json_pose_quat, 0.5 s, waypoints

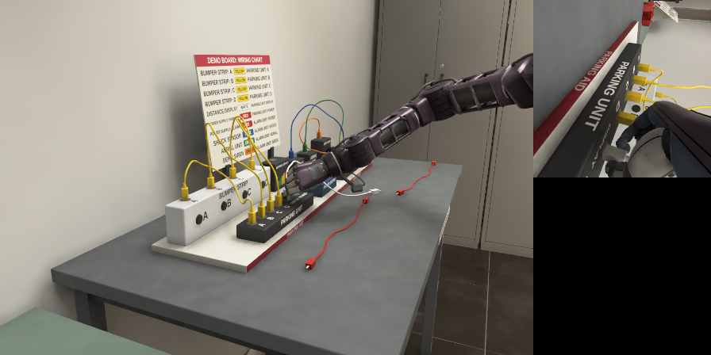R 553 -406 66, 59 -57 -57, 71 70 3, 8, tips 12 26 104, 13 56 106, 5 37 53, -8 36 47, -19 35 43. Base. Camera 677 665 396, -6 -96 -26, -100 7 -1
{"arm": {"position": [0.553, -0.406, 0.066], "rotation": [0.431, 0.348, 0.816, -0.164], "gripper": 0.008, "thumb": [0.012, 0.026, 0.104], "index": [0.013, 0.056, 0.106], "middle": [0.005, 0.037, 0.053], "ring": [-0.008, 0.036, 0.047], "little": [-0.019, 0.035, 0.043]}, "base": [0.000, 0.000, 0.000]}

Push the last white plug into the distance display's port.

{"arm": {"position": [0.534, -0.385, 0.116], "rotation": [0.425, 0.347, 0.819, -0.170], "gripper": 0.016, "thumb": [0.012, 0.019, 0.104], "index": [0.013, 0.059, 0.106], "middle": [0.005, 0.036, 0.061], "ring": [-0.008, 0.034, 0.053], "little": [-0.018, 0.033, 0.049]}, "base": [0.000, 0.000, 0.001]}
